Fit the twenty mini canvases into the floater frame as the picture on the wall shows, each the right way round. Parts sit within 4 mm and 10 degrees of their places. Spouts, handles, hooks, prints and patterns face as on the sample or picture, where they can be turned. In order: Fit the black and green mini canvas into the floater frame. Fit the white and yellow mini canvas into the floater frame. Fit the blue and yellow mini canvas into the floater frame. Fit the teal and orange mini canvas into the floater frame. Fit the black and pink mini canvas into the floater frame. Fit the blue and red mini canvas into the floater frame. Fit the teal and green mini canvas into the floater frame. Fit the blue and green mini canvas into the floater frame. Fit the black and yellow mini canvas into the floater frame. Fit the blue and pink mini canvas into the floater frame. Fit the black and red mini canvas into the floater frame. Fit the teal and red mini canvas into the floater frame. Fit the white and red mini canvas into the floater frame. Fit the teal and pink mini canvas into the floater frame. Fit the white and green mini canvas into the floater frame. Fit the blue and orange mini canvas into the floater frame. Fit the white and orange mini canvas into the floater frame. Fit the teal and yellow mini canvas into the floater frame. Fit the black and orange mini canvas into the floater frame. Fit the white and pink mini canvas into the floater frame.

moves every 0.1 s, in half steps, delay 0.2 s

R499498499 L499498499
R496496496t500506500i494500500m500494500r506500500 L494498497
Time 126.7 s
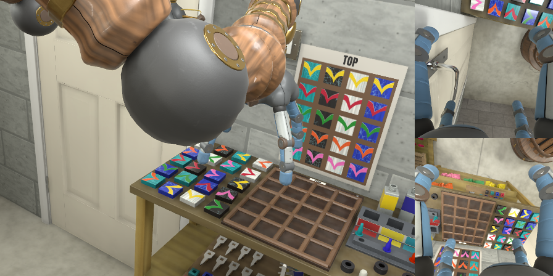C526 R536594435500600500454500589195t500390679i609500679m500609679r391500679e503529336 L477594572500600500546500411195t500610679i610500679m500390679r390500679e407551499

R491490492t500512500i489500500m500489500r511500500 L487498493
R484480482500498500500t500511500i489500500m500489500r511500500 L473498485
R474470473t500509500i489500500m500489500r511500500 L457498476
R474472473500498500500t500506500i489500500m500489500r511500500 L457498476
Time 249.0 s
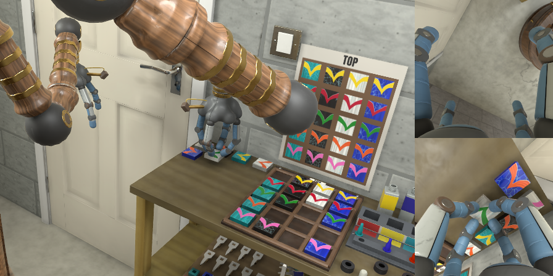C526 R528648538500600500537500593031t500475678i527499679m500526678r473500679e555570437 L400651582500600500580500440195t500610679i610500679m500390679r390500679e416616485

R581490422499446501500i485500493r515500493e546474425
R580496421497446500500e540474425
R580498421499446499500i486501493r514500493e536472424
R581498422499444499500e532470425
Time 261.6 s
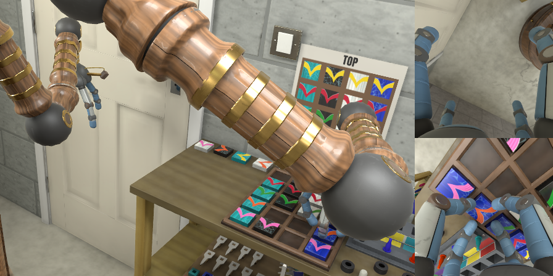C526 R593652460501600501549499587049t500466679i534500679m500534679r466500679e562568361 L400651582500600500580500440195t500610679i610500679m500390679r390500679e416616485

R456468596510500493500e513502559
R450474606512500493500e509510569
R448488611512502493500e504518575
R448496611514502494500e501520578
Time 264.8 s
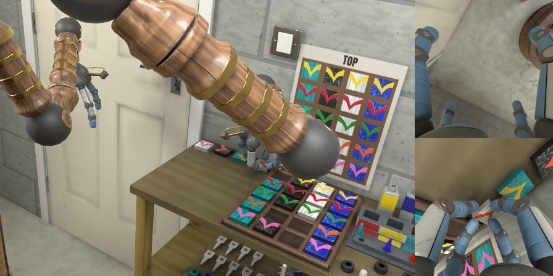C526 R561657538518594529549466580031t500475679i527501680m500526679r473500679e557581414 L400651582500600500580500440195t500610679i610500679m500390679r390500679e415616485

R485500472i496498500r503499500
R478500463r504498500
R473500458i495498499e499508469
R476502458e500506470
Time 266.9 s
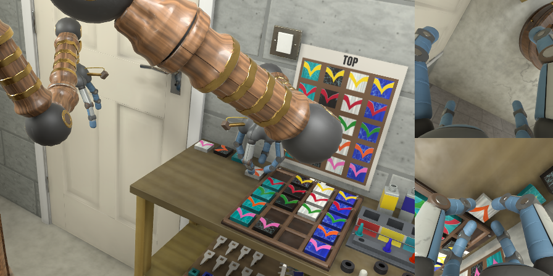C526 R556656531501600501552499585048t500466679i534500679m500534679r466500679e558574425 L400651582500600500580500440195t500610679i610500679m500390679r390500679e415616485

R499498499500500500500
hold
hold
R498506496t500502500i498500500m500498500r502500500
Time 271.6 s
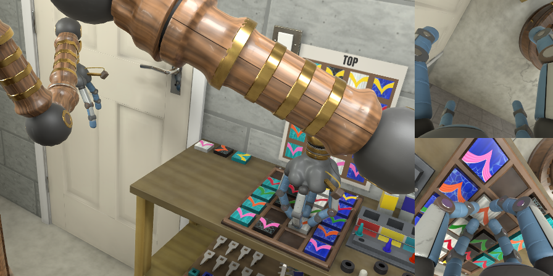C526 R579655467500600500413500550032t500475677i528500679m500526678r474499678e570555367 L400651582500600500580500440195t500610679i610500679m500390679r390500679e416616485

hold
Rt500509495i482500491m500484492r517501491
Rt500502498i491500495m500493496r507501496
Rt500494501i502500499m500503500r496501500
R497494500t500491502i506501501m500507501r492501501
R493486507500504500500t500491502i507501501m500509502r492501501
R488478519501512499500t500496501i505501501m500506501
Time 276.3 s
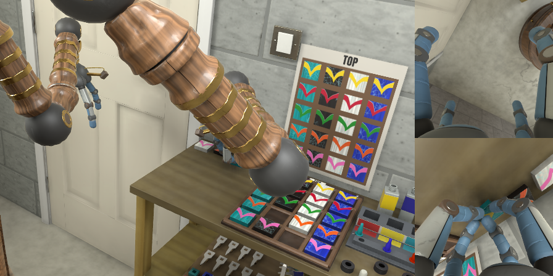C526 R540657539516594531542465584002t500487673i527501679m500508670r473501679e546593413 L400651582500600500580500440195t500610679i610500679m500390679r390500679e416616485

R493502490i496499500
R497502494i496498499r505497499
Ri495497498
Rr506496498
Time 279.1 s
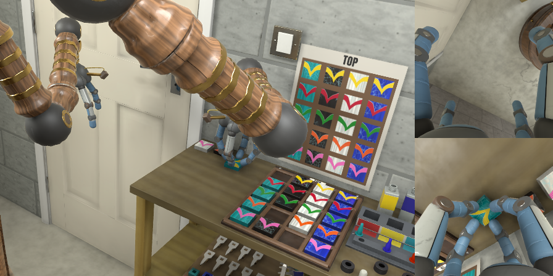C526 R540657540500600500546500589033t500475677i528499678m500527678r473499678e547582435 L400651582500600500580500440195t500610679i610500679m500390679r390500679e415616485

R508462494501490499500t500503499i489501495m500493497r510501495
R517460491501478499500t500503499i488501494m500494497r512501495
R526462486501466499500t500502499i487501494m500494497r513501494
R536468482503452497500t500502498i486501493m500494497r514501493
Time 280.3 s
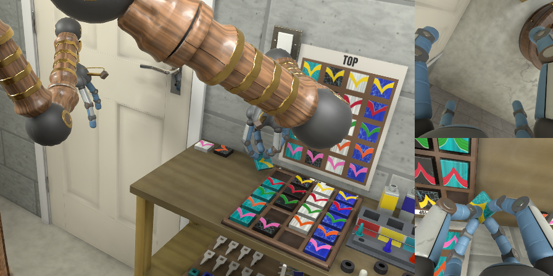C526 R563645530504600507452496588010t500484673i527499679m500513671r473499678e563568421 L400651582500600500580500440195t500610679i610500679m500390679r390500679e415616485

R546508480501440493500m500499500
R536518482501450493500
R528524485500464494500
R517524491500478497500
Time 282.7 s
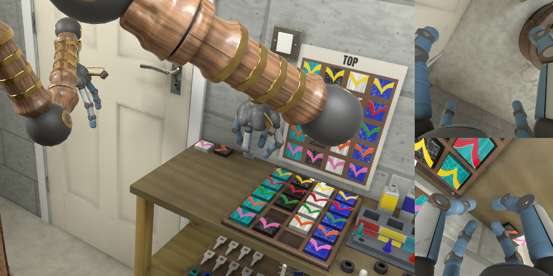C526 R549645539513597521414500551048t500466679i534500679m500534679r467500679e563567423 L400651582500600500580500440195t500610679i610500679m500390679r390500679e416616485

R419536563511502494500
R435538552511500494500e461522551
R459532535
R478524518504500498500
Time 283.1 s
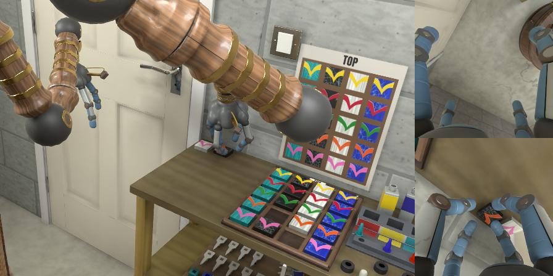C526 R531653554518594528414501552048t500466679i534500679m500534679r467500679e554573436 L400651582500600500580500440195t500610679i610500679m500390679r390500679e415616485

R492512506
hold
R500500497
R500500497
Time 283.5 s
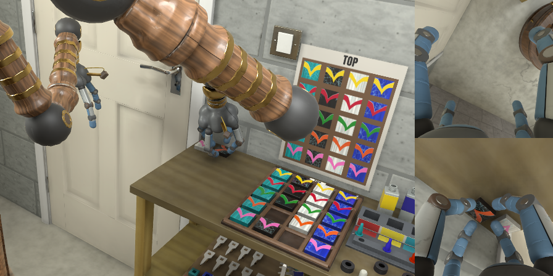C526 R529656556518594529415500552048t500466679i534500679m500534679r467500679e552574438 L400651582500600500580500440195t500610679i610500679m500390679r390500679e415616485

hold
R500502497t500505500i495500500m500496500r505500500
R500508497
R500510497t500505500m500495500r505500500
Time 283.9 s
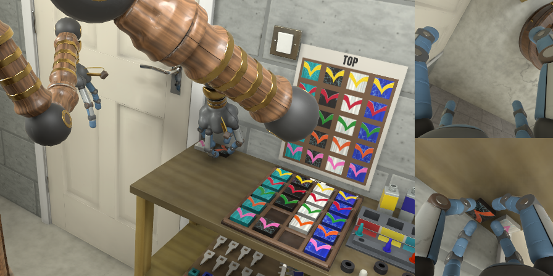C526 R529656556518594529415500552046t500467679i533500679m500533679r467500679e552575438 L400651582500600500580500440195t500610679i610500679m500390679r390500679e415616485

Rt500505500i495500500m500495500r506500500
Rt500502500i495500500m500495500
Rt500500499m500495500
R498500496t500507497i493500496m500491496r508500496
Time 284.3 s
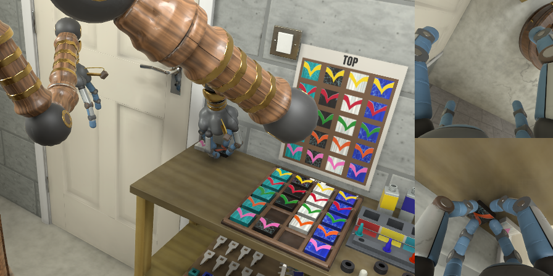C526 R529657555518594529415500552037t500473679i527500679m500529679r474500679e551575438 L400651582500600500580500440195t500610679i610500679m500390679r390500679e415616485

R494500489t500512495i487500493m501485492r515500492
R488500478t500515493i482500490m501481489r519500489
R481500468i487500494m501481490r513500493
R478500463t500513494i495500497m501482490r505500497
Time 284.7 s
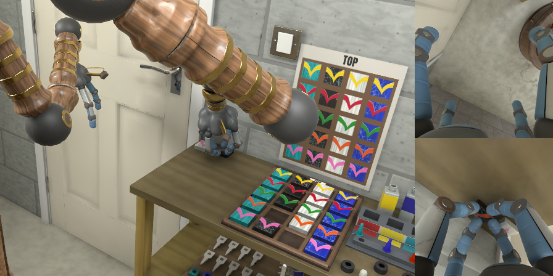C526 R528657553518594529415500552031t500475678i511500671m499526679r491500670e552576436 L400651582500600500580500440195t500610679i610500679m500390679r390500679e415616485

R479500461t500512494i501500500m501483491r499500501
R479500467t500510495i503500501m501485492r497500502
R485502475i503500502m501486493r496500502
R490502485t500509496i503500503m501487494r496500503
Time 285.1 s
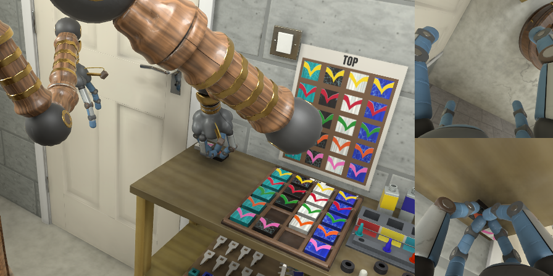C526 R524657546518594529415500552031t500475678i511500671m499526679r491500671e552578431 L400651582500600500580500440195t500610679i610500679m500390679r390500679e415616485

Rt500508496i503500502m501488494r497500502
hold
Rt500507497i502500501m501489495r498500501
Ri502500501m501490495r498500501
R498500496t500505497i503500501m501491495r496500501
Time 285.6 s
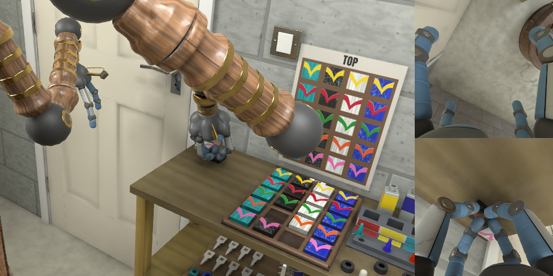C526 R523657545518594529415500552031t500475678i515500674m499526679r487500673e552579430 L400651582500600500580500440195t500610679i610500679m500390679r390500679e415616485

Rt500500499i509500503m501498498r490500503
R501496501497500503500t500493500i515500505m501505500r483500505
R504488507488500507500t500491501i516500505m500507501r483500505
R509484514476500513500t500492501i511500502m500508501e499466554
R512486519468500519500i506500501m500504501r494500501e491458574
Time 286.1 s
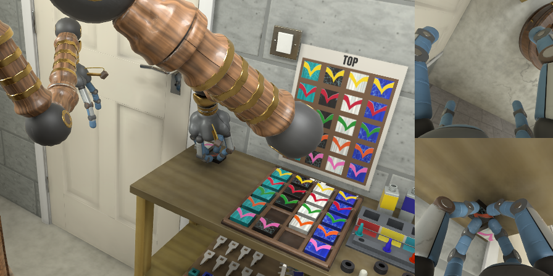C526 R523657545517595527414500552037t500472678i526500677m500528678r475500677e553578432 L400651582500600500580500440195t500610679i610500679m500390679r390500679e415616485

R512492522468500519500t500499500r498500500
R508498518474500516500
R503502508482500510500
hold
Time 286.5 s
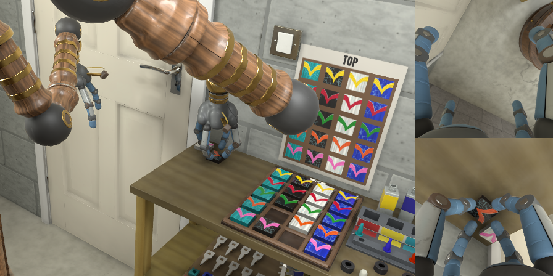C526 R525655548503600505415500552048t500466679i534500679m500534679r466500679e550570446 L400651582500600500580500440195t500610679i610500679m500390679r390500679e415616485

hold
hold
hold
R501506499500498500500t500505500i495500500m500494500r505500500
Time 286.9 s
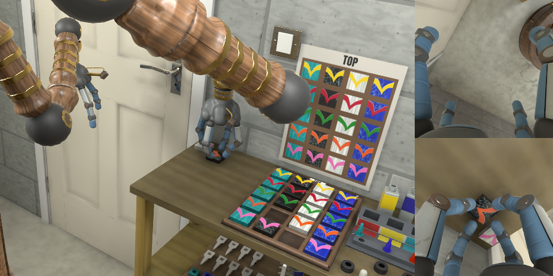C526 R525656549500600500414500552048t500466679i534500679m500534679r466500679e549570448 L400651582500600500580500440195t500610679i610500679m500390679r390500679e415616485

R501512499500496500500
R501510499t500505500i494500500m500494500r505500500
Rt500505500i495500500m500495500r505500500
Rt500505497i492500496m500492496r507500496
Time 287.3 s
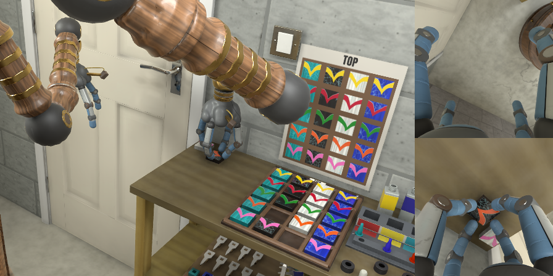C526 R526657549500600500414500550039t500470679i530500679m500529680r470500679e548570448 L400651582500600500580500440195t500610679i610500679m500390679r390500679e415616485

Rm500491495r507500496
Rt500505498i491500496m500489495r509500496
R500500497t500505499i490500497r510500497
R500494497t500506499i489500496m500489496r511501496
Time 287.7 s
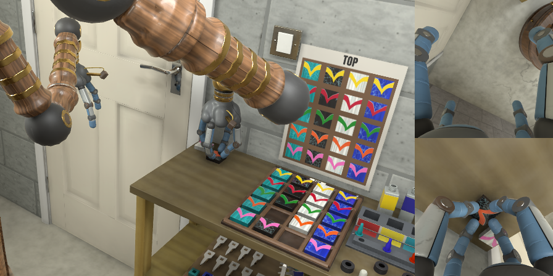C526 R526657549500600500414500550032t500474677i527500678m500526678r473499678e548570448 L400651582500600500580500440195t500610679i610500679m500390679r390500679e415616485

R501488496t500506497i488500495m500488495r512501495
R504474490500504500500t500507497i487500494m500487494r513501494
R508462480500510500500
R519460460500522500500i488501495m500488495r512500495
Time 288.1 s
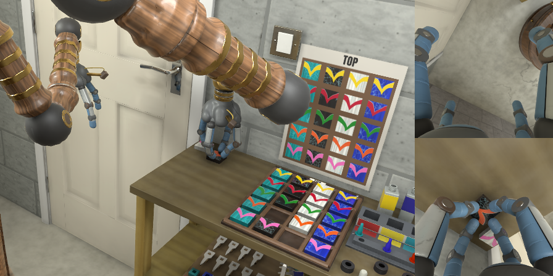C526 R526655548500600500414500551031t500474678i527499679m500525679r473500679e549570447 L400651582500600500580500440195t500610679i610500679m500390679r390500679e415616485

R532464440500536500500e532504442
R545472416500550500500i487501494m500488494r513501494e534514420
R552480401500558500500e529526401
R556490393499562501500i488501494r512501494e519534395
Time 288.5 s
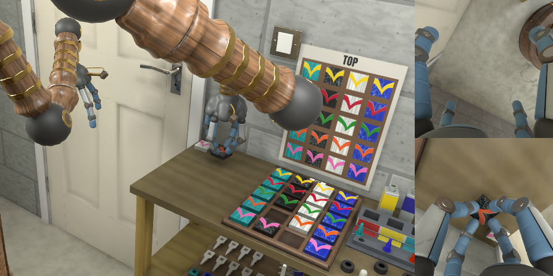C526 R533647536501600501430500572031t500474679i527499679m500525679r473499679e556571434 L400651582500600500580500440195t500610679i610500679m500390679r390500679e415616485

R556498393499564501500t500506497i489501495m500490495r511501495e511536395
R556502393499564501500t500505497i490501495r510501495e502536395
R556502393499564501500m500491495e494536398
R556500393497564500500i491501496m500491496r509501496e487534400
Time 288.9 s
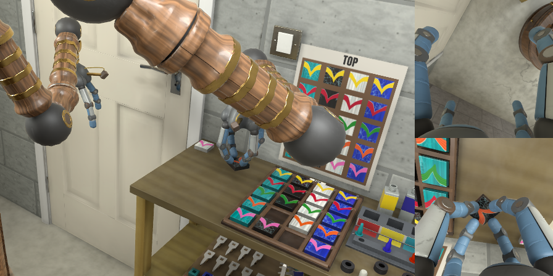C526 R543646516500600501465499594031t500474678i527499679m500525679r473499679e559579409 L400651582500600500580500440195t500610679i610500679m500390679r390500679e416616485

R555500395497564500500i490501495m500490495r510501495e480532404
R555504395497564500500t500507497i488501494m500488494r512501494e473532406
R553510396497562500500i487501494m500487494r513501494e466532413
R544520415497552500500e467528430
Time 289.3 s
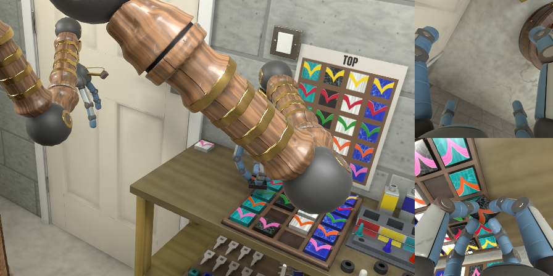C526 R557646490500600501519499598031t500474678i527499679m500525679r473499679e554587385 L400651582500600500580500440195t500610679i610500679m500390679r390500679e416616485

R532528437497540500500e470524453
R517526461497524500500e479516475
R508518480499512499500t500505497i490501495m500490495r510501495e490508490
R501510493t500504498i491501496m500492496r509501496
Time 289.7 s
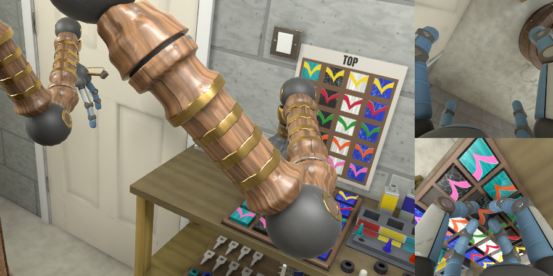C526 R565651475500600501548500588031t500474678i527499679m500525679r473499679e547592373 L400651582500600500580500440195t500610679i610500679m500390679r390500679e416616485

Ri492501496r508501496
Ri491501496r509501496
Rm500491496
hold
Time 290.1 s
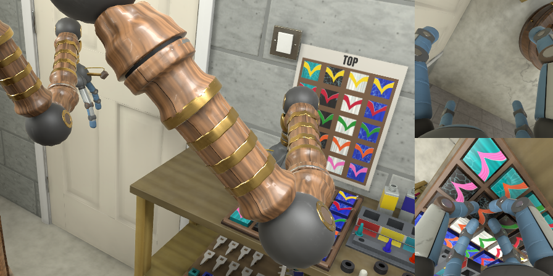C526 R565653474500600500550500587031t500474678i527499679m500525679r473499679e546593372 L400651582500600500580500440195t500610679i610500679m500390679r390500679e416616485

R497502503
R497508503
R497508503
R497506500
hold
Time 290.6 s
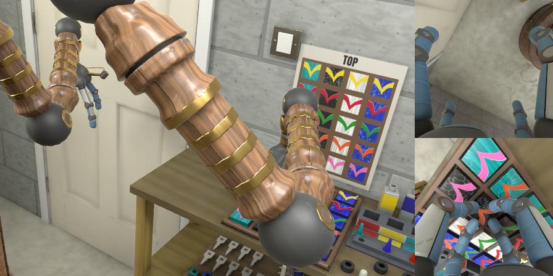C526 R565654475500600500550500587031t500474678i527499679m500525679r473499679e546593373 L400651582500600500580500440195t500610679i610500679m500390679r390500679e416616485

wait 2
R497500500m500492496
Rt500501499i495501497m500496497r505501497
R497498500t500496500i502501499m500503499r498501499
R497494500t500492501i506501500m500508500r494501500
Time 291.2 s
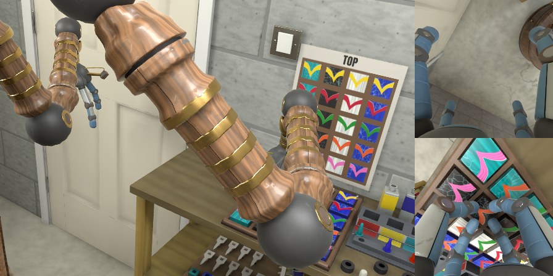C526 R565655475500600500550500587031t500474678i527499679m500525679r473499679e546593373 L400651582500600500580500440195t500610679i610500679m500390679r390500679e416616485

R493486507i507501500m500509501r493501500
R486478517
R473472538503500500500m500503500
R462468558504500498500
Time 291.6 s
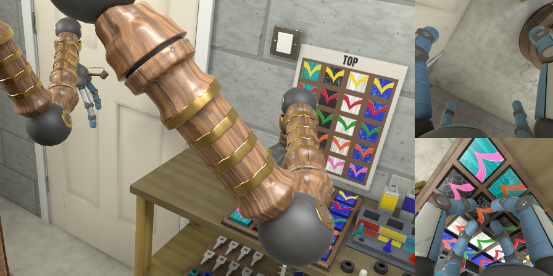C526 R564653477500600500550500587047t500467679i533500679m500533679r467500678e547593374 L400651582500600500580500440195t500610679i610500679m500390679r390500679e416616485

R447470582506498497500e511498570
R438476598507498496500e510498583
R433486604507498496500e503502590
R433494604508498497500e496502592
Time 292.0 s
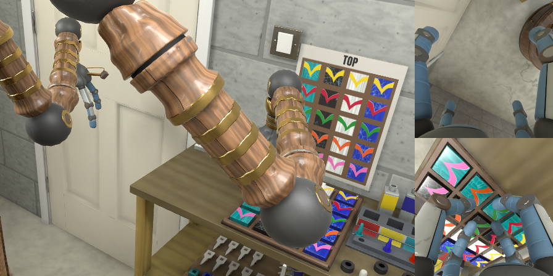C526 R554647494502600504549496587048t500466679i534500679m500534679r466500678e549593388 L400651582500600500580500440195t500610679i610500679m500390679r390500679e416616485

R431498603510498495500e492498591
R431500603510500495500e489496591
R434500603510500495500e486494594
R435498604510498495500e482490595
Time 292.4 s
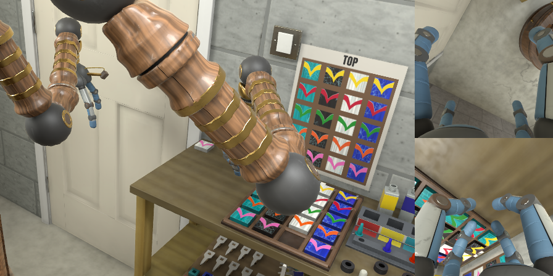C526 R538646520505599509548489587048t500466679i534500679m500534679r466500678e548592409 L400651582500600500580500440195t500610679i610500679m500390679r390500679e415616485

R435498604510498495500e479486595
R433500604508498497500e475482594
R434512603510498495500e468484593
R437524600510498495500e462486588
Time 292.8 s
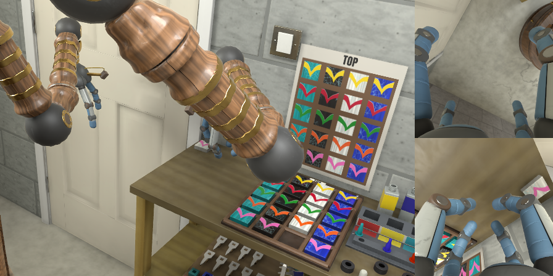C526 R524647544508599514547484587048t500466679i534500679m500534679r466500678e543589430 L400651582500600500580500440195t500610679i610500679m500390679r390500679e415616485

R447532582508498497500
R461534562507498498500
R477528536507498498500
R492518514
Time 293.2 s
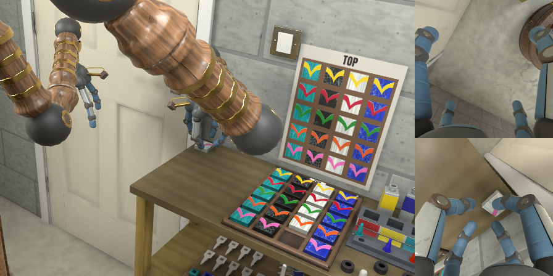C526 R515653560510598517546480587048t500466679i534500679m500534679r466500678e535587446 L400651582500600500580500440195t500610679i610500679m500390679r390500679e415616485

R500508503
hold
hold
hold
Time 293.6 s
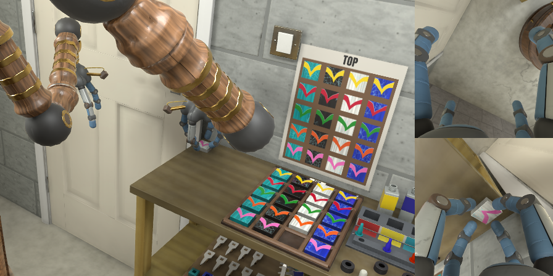C526 R513656562510598519545478587048t500466679i534500679m500534679r466500678e533587448 L400651582500600500580500440195t500610679i610500679m500390679r390500679e415616485

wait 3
R501500496
hold
R500498497
hold
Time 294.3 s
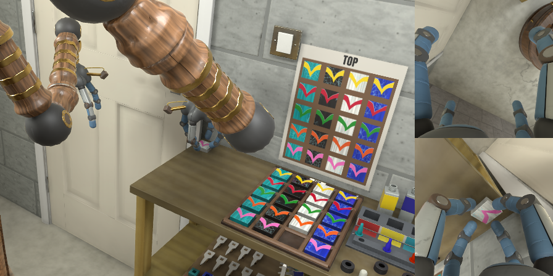C526 R514656562510598520545478587048t500466679i534500679m500534679r466500678e534588447 L400651582500600500580500440195t500610679i610500679m500390679r390500679e415616485

hold
R500504497t500506499i495500500m500495500r505500500
R500510497i490500500m500490500r510500500
R500508497t500505500i496500500m500496500
Rt500504500i495500500m500495500r505500500
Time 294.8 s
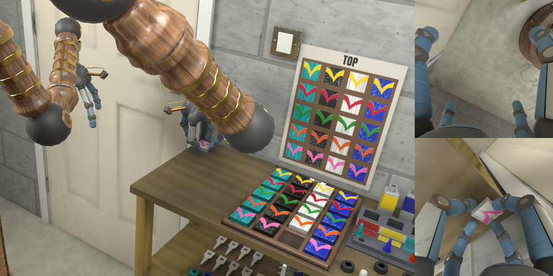C526 R514657562510598519545478587037t500472678i529501679m500528679r471500679e533588447 L400651582500600500580500440195t500610679i610500679m500390679r390500679e415616485

Rt500502501i499499500m500499500r501499500
Rt500503499i493499498m500494498r505499498
R495502490t500506496i487499494m500487494r513499494
R489500479t500512493i479500489m500480490r521499489
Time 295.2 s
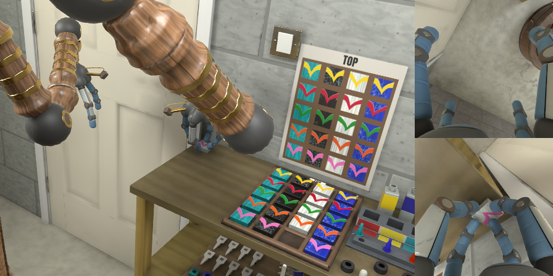C526 R514657562510598520545478587032t500474679i528500679m500526679r473501679e533588447 L400651582500600500580500440195t500610679i610500679m500390679r390500679e415616485

R481500468t500510495i479499490m500485492r521499490e502510483
R479500461i478499489m500491495r522499489e504512479
R482502467m500497499
R487502476t500499501i480500490m500501502r520499490
